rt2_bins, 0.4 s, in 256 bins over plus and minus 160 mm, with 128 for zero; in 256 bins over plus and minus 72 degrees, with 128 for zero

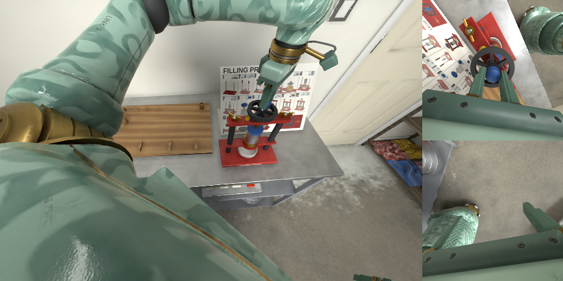R 351 -449 722, 0 0 -100, 0 -100 0, 110. L 481 134 1089, 0 -1 -100, -100 0 0, 26. Base. Head 40 55. Camera 124 46 1359, 44 37 -82, 64 -77 0

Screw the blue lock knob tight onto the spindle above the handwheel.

0 128 128 128 128 128 128 0 128 128 122 128 128 128 226 128 128 128 128 128
